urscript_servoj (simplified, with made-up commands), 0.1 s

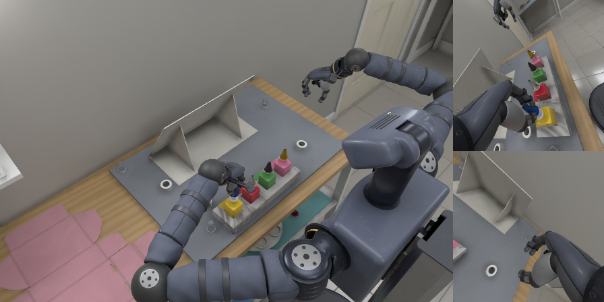R joints 125 80 -107 117 83 -71 34, 490 -351 1112, 1 0 -100, 100 10 1, 40, tips 14 19 124, 24 74 125, 6 74 125, -10 40 66, -21 39 59. L joints 85 56 -80 125 91 -59 0, 422 103 1025, 0 -1 -100, -35 94 -1, 11, tips 16 -32 124, 24 -58 125, 6 -59 125, -10 -42 56, -22 -42 51. Torso joints 698. Base. Camera -85 600 1985, 50 -45 -74, -67 -74 1
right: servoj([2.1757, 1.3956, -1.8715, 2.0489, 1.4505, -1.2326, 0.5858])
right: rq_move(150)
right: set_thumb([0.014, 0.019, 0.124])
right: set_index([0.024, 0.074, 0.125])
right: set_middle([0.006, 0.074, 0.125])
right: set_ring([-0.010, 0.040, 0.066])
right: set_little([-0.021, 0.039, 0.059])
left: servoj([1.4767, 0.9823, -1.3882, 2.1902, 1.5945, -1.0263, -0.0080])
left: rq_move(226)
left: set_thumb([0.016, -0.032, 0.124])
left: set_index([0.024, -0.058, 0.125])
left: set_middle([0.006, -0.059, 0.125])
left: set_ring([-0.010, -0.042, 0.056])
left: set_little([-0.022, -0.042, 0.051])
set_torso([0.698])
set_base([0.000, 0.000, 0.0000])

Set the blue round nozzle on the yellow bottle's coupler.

right: rq_move(151)
right: set_thumb([0.015, 0.019, 0.124])
right: set_little([-0.021, 0.039, 0.060])
left: servoj([1.4470, 0.9933, -1.3990, 2.1971, 1.5629, -0.9980, -0.0168])
left: rq_move(255)
left: set_thumb([0.017, -0.044, 0.120])
left: set_index([0.023, -0.051, 0.123])
left: set_middle([0.006, -0.052, 0.122])
left: set_ring([-0.010, -0.043, 0.056])
left: set_little([-0.021, -0.041, 0.051])
